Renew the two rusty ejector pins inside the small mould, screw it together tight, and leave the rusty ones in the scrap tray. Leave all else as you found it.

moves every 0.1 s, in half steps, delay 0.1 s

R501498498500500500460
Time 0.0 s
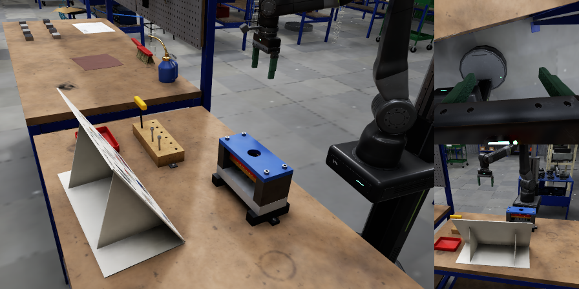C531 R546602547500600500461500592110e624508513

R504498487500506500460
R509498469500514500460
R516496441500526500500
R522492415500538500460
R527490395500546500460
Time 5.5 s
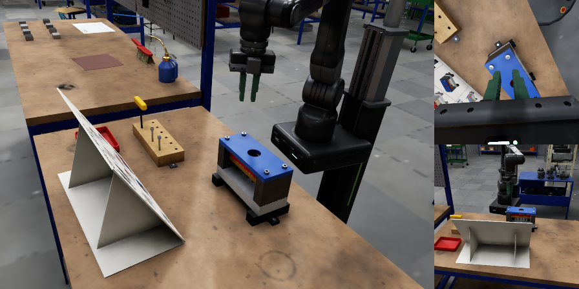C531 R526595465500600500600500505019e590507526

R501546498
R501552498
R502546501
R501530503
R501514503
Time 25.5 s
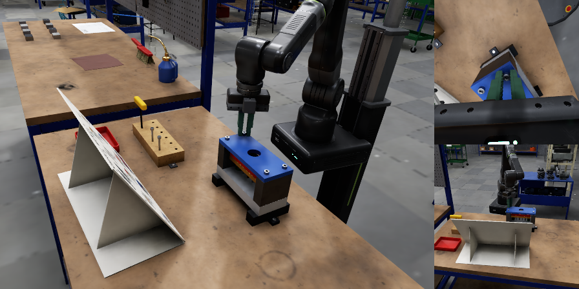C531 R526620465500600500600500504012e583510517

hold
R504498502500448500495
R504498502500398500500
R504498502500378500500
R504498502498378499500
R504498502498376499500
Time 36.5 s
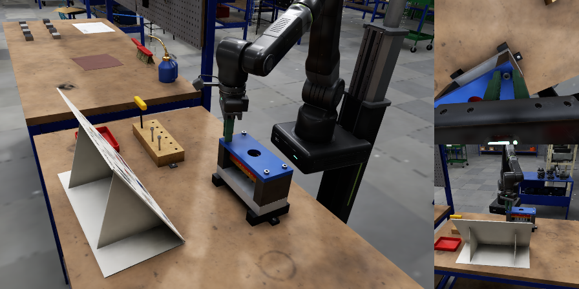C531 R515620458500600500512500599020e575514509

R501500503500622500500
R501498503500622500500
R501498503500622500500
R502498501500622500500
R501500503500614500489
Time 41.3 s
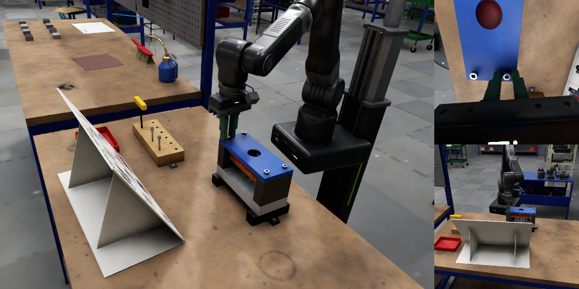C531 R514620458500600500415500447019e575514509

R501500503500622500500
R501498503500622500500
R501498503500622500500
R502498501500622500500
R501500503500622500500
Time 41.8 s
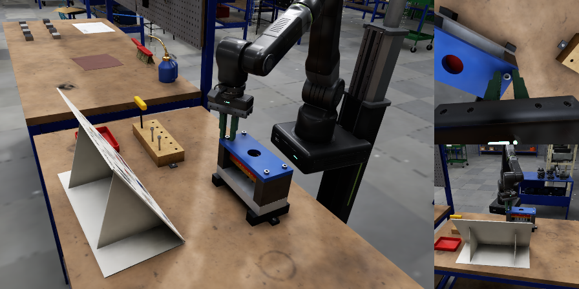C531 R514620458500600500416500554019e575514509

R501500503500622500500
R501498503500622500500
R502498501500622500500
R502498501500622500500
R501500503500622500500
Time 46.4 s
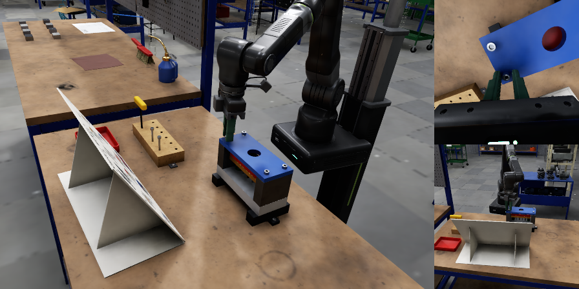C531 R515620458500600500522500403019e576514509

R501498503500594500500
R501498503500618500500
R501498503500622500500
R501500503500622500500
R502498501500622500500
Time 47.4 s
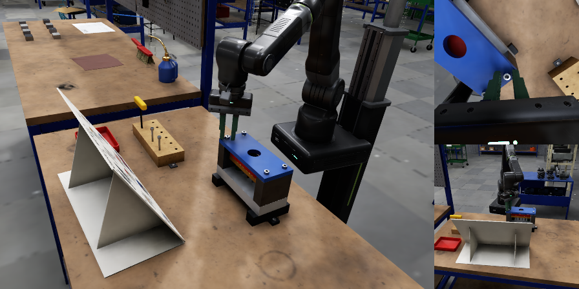C531 R515620458500600500403500523019e575514509

R502498501500622500500
R501498503500622500500
R501500503500622500500
R501500503500622500500
R502498501500622500500
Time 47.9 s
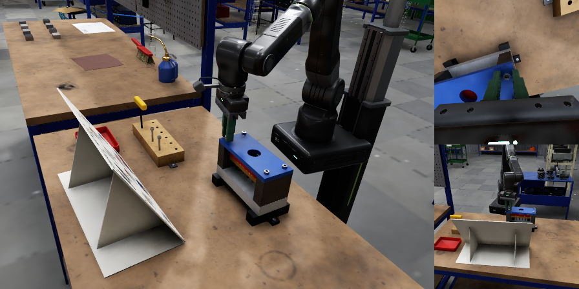C531 R515620458500600500478500598019e575514509

R501498503500622500500
R501498503500622500500
R501498503500622500500
R502498501500622500500
R502500501500622500500
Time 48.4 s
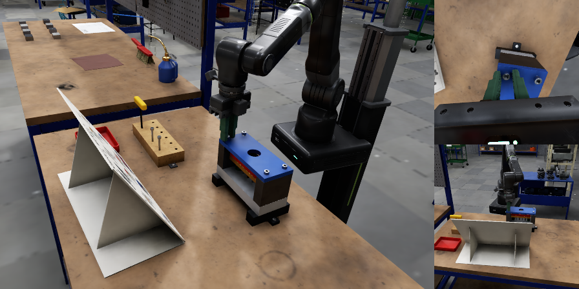C531 R515620458500600500578500562019e575514509

R501500503500614500489
R501498503500574500500
hold
hold
R502500501500500500500
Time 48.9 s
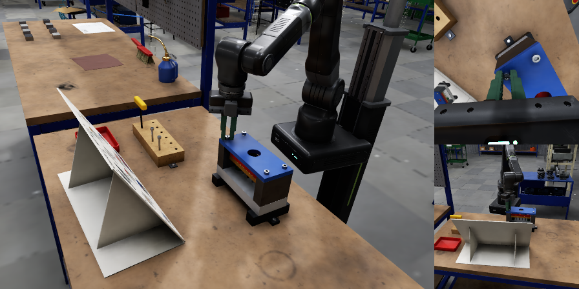C531 R514620458501600500600499501012e575514509

hold
R502500501500500500495
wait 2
R502498501499450502500
R502498501499400502500
R502498501500380500500
R504498502500378500500
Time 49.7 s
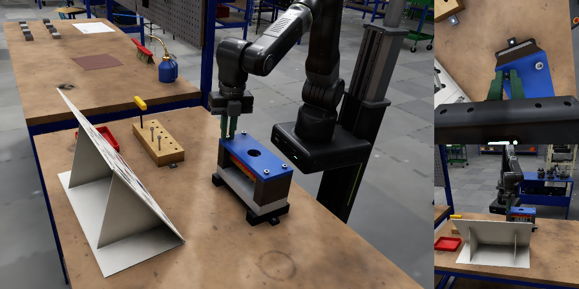C531 R514620458500600500594500535012e576514509

R504498502498378499500
R504498502500378500500
R504498502500378500500
R504498502501378498500
R504496502501378498500
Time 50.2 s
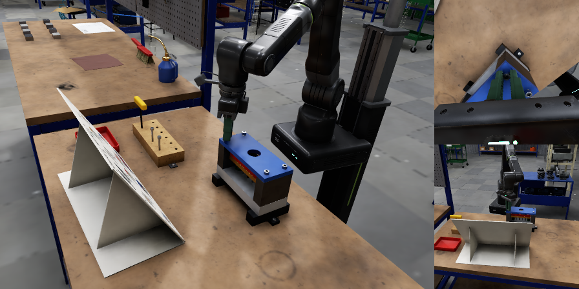C531 R514620458499600500509500600012e576514509

R504496502500378500500
R504496502500378500500
R504496502500378500500
R504496502500378500500
R504496502500378500500
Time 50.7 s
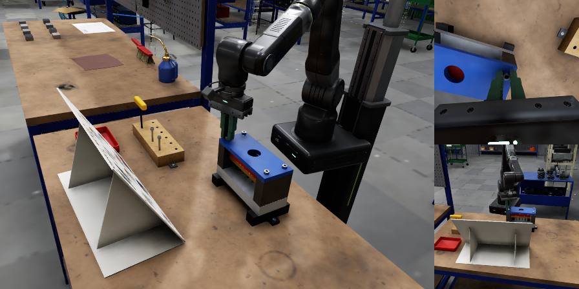C531 R514620458500600500409500542012e576514509

R504496502500378500500
R504496502500378500500
R504494502500378500500
R504494502500378500500
R504494502500378500500
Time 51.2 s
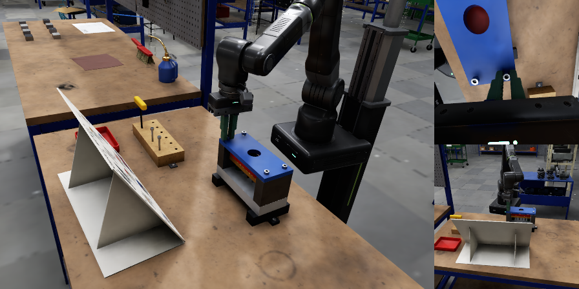C531 R514620458500600500416500445012e576514509

R504494502500376500500
R504494502500376500500
R501496503500386500500
R499498502500428500500
hold
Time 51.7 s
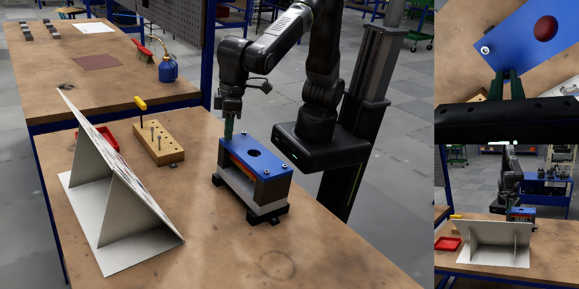C531 R515619458500600500511500401012e576514510

R501500503500496500500
hold
R502498501500500500510
R502498501500500500508
hold
hold
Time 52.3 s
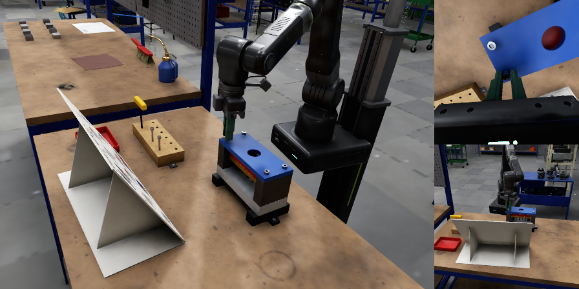C531 R515619458500600500523500403021e576514509

R501496503500508500500
R502484501500540500500
R504472496500576500500
R513476482500602500500
R522488469500612500500
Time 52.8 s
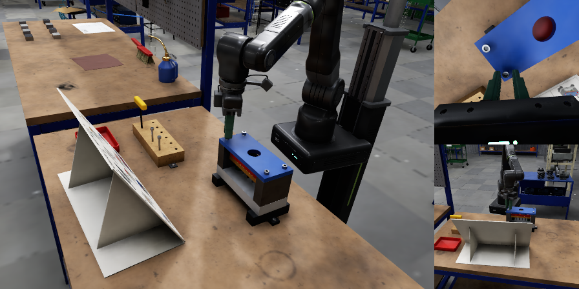C531 R515616457500600500495500400020e577513510

R526496461500618500500
R526498461500620500500
R526498461500622500500
R526498461500622500500
R526498461500622500500
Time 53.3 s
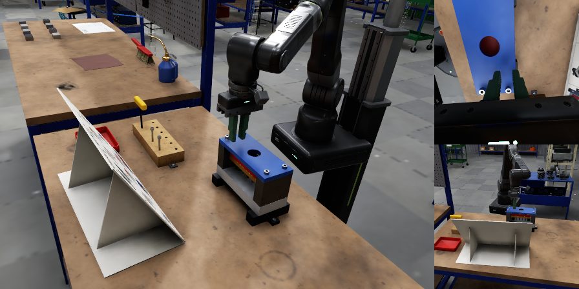C531 R521615447500600501410500457020e578514506

R526498461500622500500
R526500461500622500500
R526500461498620499500
R526498461498620499500
R526498461500622500500
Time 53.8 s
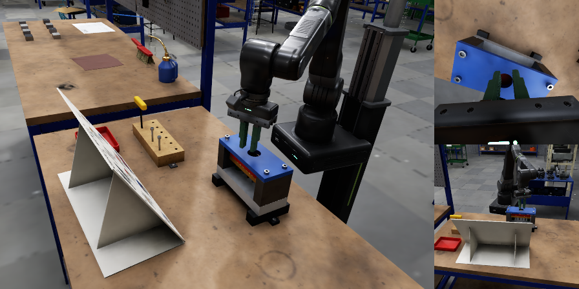C531 R527615436500600500422500562020e580516501

R526498461500622500500
R526498461500622500500
R526498461500622500500
R525500463500620500500
R520506468499616502500
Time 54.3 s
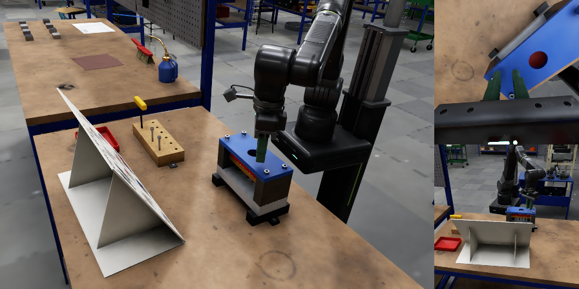C531 R534615425500600501521499598020e582519495

R518512473499610502500
R512522486498602499500
R504528496498588499489
R501518503500554500500
R501506503
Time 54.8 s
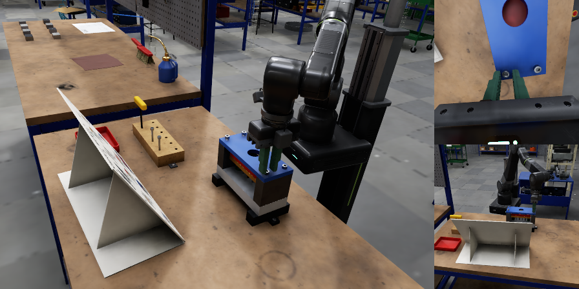C531 R538619419500600500592499538020e582521490

hold
hold
R503498504500500500500
hold
R503498504500500500490
hold
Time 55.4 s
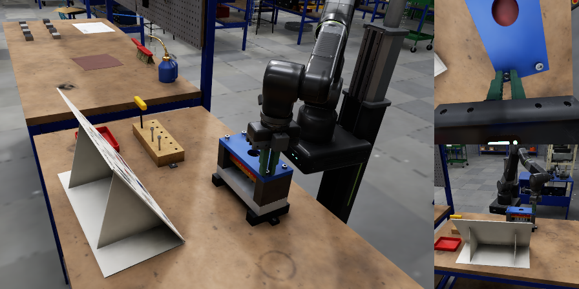C531 R537620419500600500595500530012e582521490

hold
R503498504500450500500
R503498504500400500500
R503498504500378500500
R503498504500376500500
R503498504500378500500
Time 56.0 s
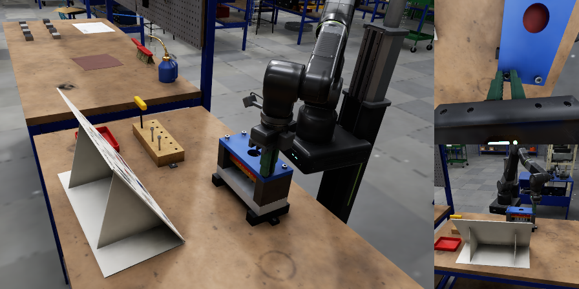C531 R537620419500600500555500584012e582521490

R503498504501378498500
R503498504501378498500
R503498504500378500500
R504498502500378500500
R504498502500378500500
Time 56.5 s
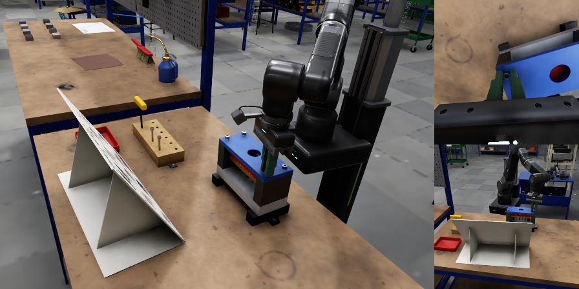C531 R537620419500600500458500591012e582521490

R504498502500378500500
R504498502501378498500
R504498502501378498500
R504498502498378499500
R504498502498376499500
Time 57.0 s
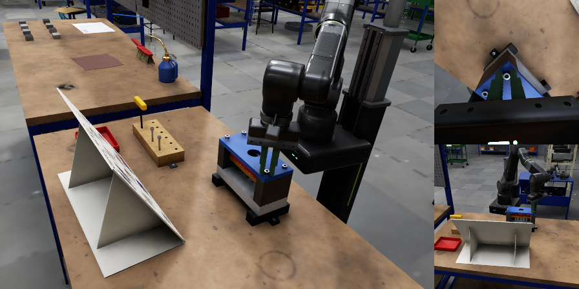C531 R537620419500600501400500502012e582521490

R504498502500376500500
R504498502500378500500
R504498502498378499500
R504498502499378497500
R505498503500378500500
